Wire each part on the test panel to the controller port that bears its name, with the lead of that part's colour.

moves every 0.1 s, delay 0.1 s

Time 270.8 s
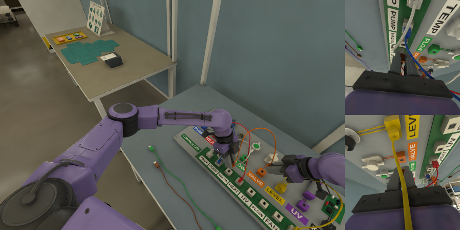C547 R601650320467587538424500435015e633583219 L563650323532587462576500565015e463590332

hold
hold
R500507500 L499507500
R499514500 L499513500
R499518500 L499516499
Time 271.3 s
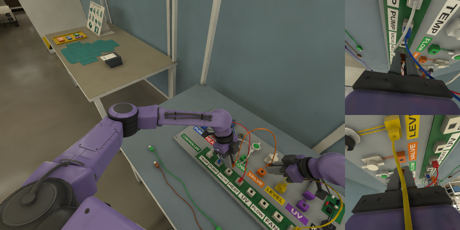C547 R601651321467587538424500435015e633584219 L563651323532587462576500565015e463590332

R500516500 L499514500
R500512500 L499512499
R500509499 L500510499
R500509500 L500510500
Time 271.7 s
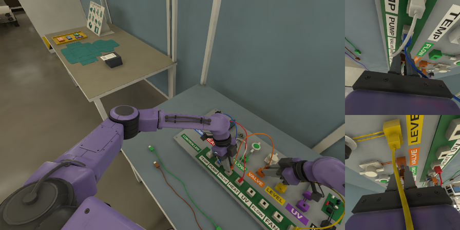C547 R601657320467587538424500435015e632585220 L563656323532587462576500565015e464592331

R500510500 L500510500
R500509500 L500509500
hold
hold
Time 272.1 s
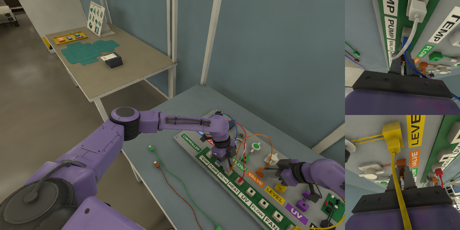C547 R602659321467586539424501435015e633586221 L564658323533586462576499565015e465594331

R500507500
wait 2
R500511500 L500510500e502506498
R500514500 L500513500e501508497
R500516500 L500515500
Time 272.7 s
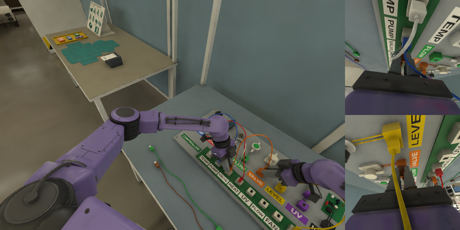C547 R602659321467586539424501435015e633586221 L564658323533586462576499565015e465594331

R500517500 L500516500
hold
L500512500
hold
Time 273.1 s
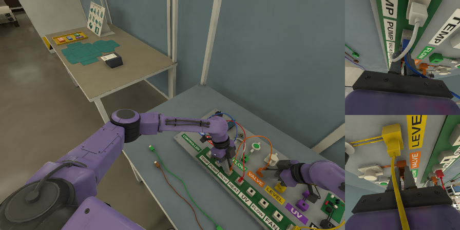C547 R602660322467586540424501435015e633587222 L564660324534586462576499565015e465595331

R500513500 L500511500
R500506500 L500505500
R500499500e500501499 L500498500
R500497500 L500497500
hold
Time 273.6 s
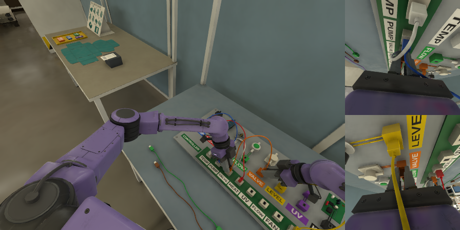C547 R601659320467586538424500435015e632586220 L563659322533586462576500565015e464595330

hold
hold
hold
hold
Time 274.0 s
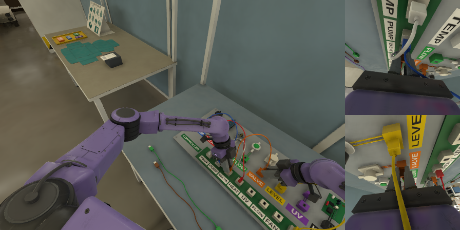C547 R601659320467587537424500435015e632587220 L563659322532587462576500565015e464594330

hold
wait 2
R500498500501500500513 L500498500500500499513
R500499500501499500521 L499497501500500499521
R500499500501494500500 L494485505
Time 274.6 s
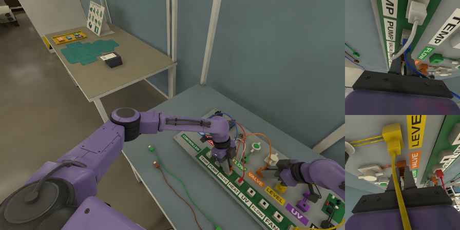C547 R601660320467587537424500435016e632587220 L563659322532587462576500565019e464594330

R500501499500488500500 L489473511
R501499500500483500500 L488456515e485480508
R502497500500480500500 L488446514500500501500e487476508
R505495500500478500500 L491440510502500502500e491471507
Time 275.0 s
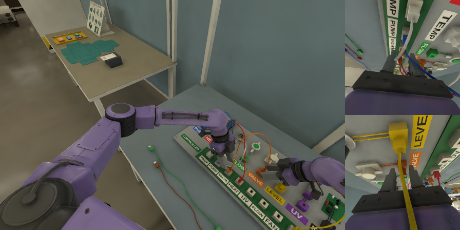C547 R601659321463587534433500426036e631587222 L560650326533587462576499565036e460590332

R509493500500477500500 L494438506504500504500e500464506
R516486503500478500500 L498437502507500507500e506459503
R521477507500481499500e496496521 L499438500510501509500
R522463512499488498500e497489520 L492441501512501511500
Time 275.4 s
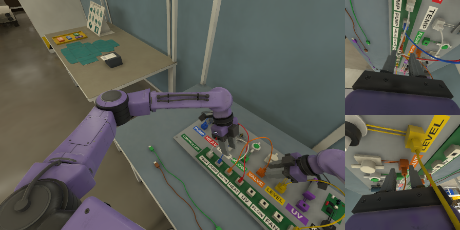C547 R604656321455587522456500410036e630588227 L558628329529590466576500565036e459578335

R520451515497496496500e498484517 L481447504513500511500
R513440515496503493500 L464459509513500511500
R505437511495506490500 L449474515512500510500
R499436506494508488500 L439487519509501508500
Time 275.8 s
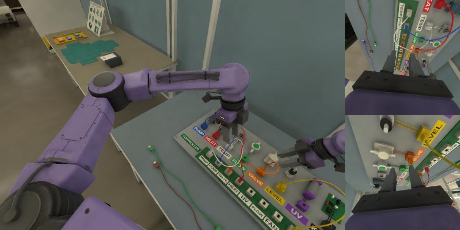C547 R611640326457589516464499407036e629582234 L552609330517597481576499565036e459562334

R495437502494509487500e499466507 L436496520507501507500
R487442494493510487500e499467501 L436503520506501506500
R478449484492510487500e499469498 L437507520506500506500
R467461472492511488500e500471493 L437510520506500506500
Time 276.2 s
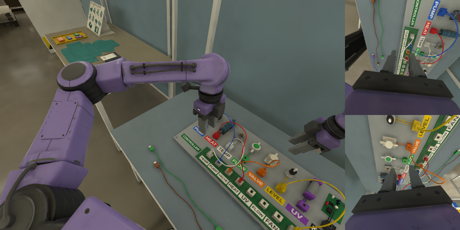C547 R610618327473595513454499411036e629570236 L530605336508599491577499564036e442557333

R460473464493511489500e501476489 L437511520506501506500
R455486459494510491500e502481485 L437513520506501506500
R453494456494509493500e501485488 L437515519507501506500
R452501455494508495500e501488489 L438519519508500507500
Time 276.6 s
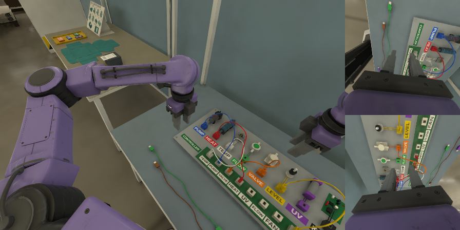C547 R597606315489599508442500418036e630560232 L508609343502600499577499564036e425559329

R452505454495507496500e499489493 L439521519510500509500
R452509454495507496500e499489495 L444526517512500512500
R452511454495507496500e498489499 L451529514515500514500
R453512454495507496500e495487505 L466532509517500514500
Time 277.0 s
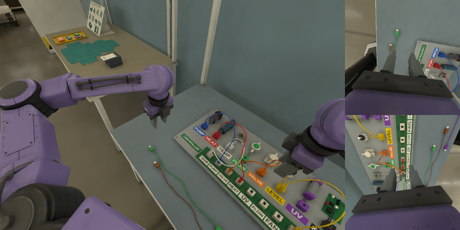C547 R581607299497600503434500424036e630556228 L486616350492599511577499564036e410564322

R453513455495507496500e493487511 L480532505517500514500
R453515455494506496500e490486518 L491533501517500515500
R453518456493506496500e486484526 L497534499517500515500
R454523458492506494500e479483537 L499535498518500514500
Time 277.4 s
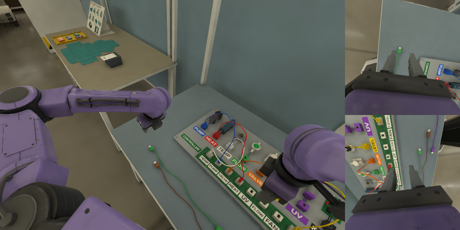C547 R564611283503600498428501431036e628551231 L477627352475592531577500564036e409567322

R456529462490506493500e471486548 L500536498518500514500
R467540473487504490500e465497557 L500538498518500514500
R479550487484502489500e462510560 L500540498517500514500
R490559497483500488500e463522557 L501543499517500514500e548520515
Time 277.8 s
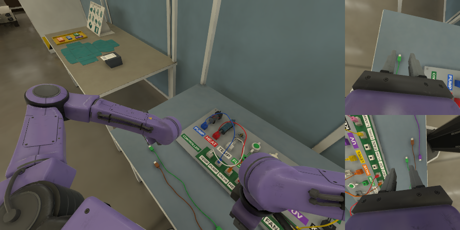C547 R549621269513598487423501436036e618546247 L477640352459577549577500564036e420570329

R496560501485500489500e465531549 L501543499517500513500e550523513
R498554501488499491500e470533538 L501538498515500511500e547523509
R498543501491499493500e477529527 L501530498512500509500e539519505
R498526500 L500518498507500505500
